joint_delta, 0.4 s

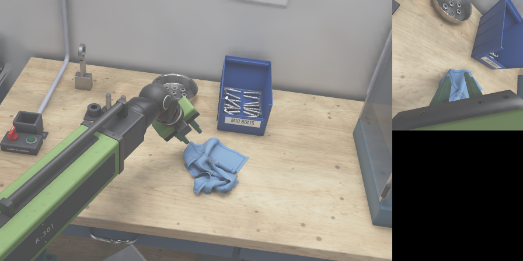R joints 68 71 -9 -53 -58, 299 -702 75, 11 -60 -79, -16 -80 59, 34. Torso joints 677. Camera -464 24 987, 54 -53 -65, -63 -77 10

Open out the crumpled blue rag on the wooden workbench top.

R514512517480429500
